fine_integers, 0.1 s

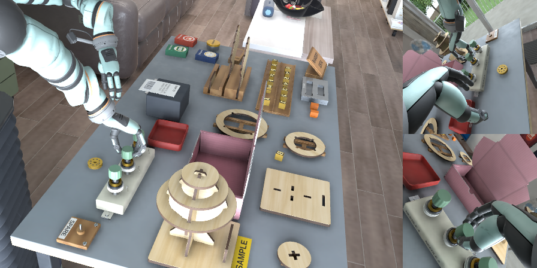R 503 -87 99, 0 0 -100, 100 -2 0, 22, tips 12 22 104, 20 56 106, 5 57 105. L 433 101 148, 0 0 -100, -51 86 0, 52, tips 13 -7 105, 20 -72 105, 5 -72 105. Camera 604 -873 732, 7 81 -58, 99 -2 10
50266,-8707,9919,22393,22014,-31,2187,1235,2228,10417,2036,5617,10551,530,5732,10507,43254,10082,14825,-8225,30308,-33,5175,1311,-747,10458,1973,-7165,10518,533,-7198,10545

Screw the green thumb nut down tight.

50270,-8728,9971,25512,18310,-53,606,1469,4210,9749,1890,4461,10219,488,4710,10120,43219,10096,14836,-8220,30306,-47,5178,1313,-724,10456,1971,-7186,10517,530,-7219,10548
